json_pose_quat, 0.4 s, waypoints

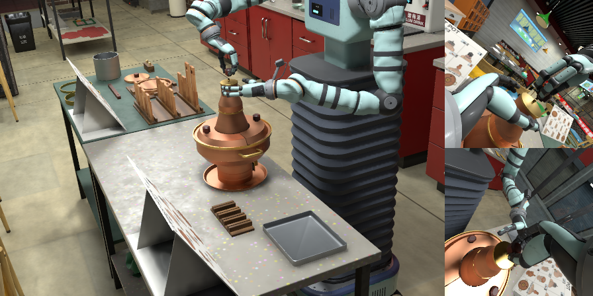R 429 -2 1145, -1 0 -100, -39 92 1, 17, tips 12 25 104, 18 56 105, 3 53 104. L 423 27 1104, 25 -97 -4, -96 -25 9, 74, tips 12 4 105, 18 -82 105, 3 -82 106. Base. Camera 1073 1561 1687, -32 -84 -44, -92 39 -7
{"right": {"position": [0.429, -0.002, 1.145], "rotation": [0.002, 0.200, -0.980, -0.002], "gripper": 0.017, "thumb": [0.012, 0.025, 0.104], "index": [0.018, 0.056, 0.105], "middle": [0.003, 0.053, 0.104]}, "left": {"position": [0.423, 0.027, 1.104], "rotation": [0.448, 0.589, -0.414, 0.530], "gripper": 0.074, "thumb": [0.012, 0.004, 0.105], "index": [0.018, -0.082, 0.105], "middle": [0.003, -0.082, 0.106]}, "base": [0.000, 0.000, 0.000]}

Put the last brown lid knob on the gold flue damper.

{"right": {"position": [0.429, -0.002, 1.144], "gripper": 0.002, "thumb": [0.017, 0.050, 0.094], "index": [0.017, 0.036, 0.097], "middle": [0.003, 0.048, 0.102]}, "left": {"position": [0.429, 0.002, 1.103], "gripper": 0.053, "thumb": [0.012, -0.007, 0.105], "index": [0.018, -0.070, 0.105], "middle": [0.003, -0.071, 0.106]}}
